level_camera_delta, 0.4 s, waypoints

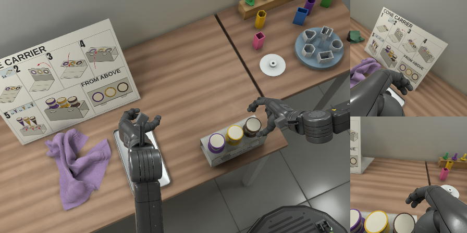R 175 1094 405, -52 84 -12, -17 3 99, 70, tips 15 4 124, 24 89 125, 7 89 125, -10 41 65, -21 39 59. L -145 949 373, 38 64 66, 92 -22 -32, 50, tips 15 -15 124, 24 -79 125, 6 -79 125, -10 -40 66, -21 -39 60. Base. Camera 2067, -6 93 36, 100 7 0

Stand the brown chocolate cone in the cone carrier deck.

R564444528500500500501t500500500i500500500m500501500r500499501l501500500 L500500500t500500500i500501501m500500500r500500500l500500500 B500500500
